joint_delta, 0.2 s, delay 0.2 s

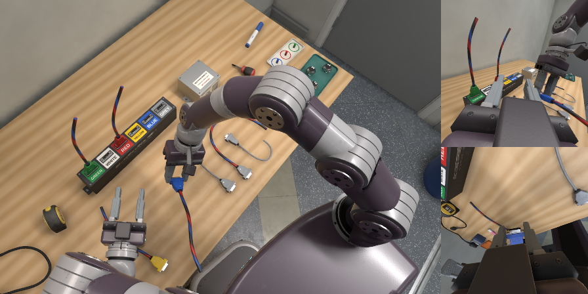R joints -20 52 4 95 43 37 9, 442 44 149, -14 38 -91, -46 -85 -28, 38. L joints 30 43 47 99 -72 -92 -12, 454 174 224, 75 -66 -1, -66 -75 -6, 44. Torso joints 846. Camera 185 221 1065, 25 -33 -91, -64 -76 10

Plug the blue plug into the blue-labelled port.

R543424543584683504437490 L526571508417312456442500
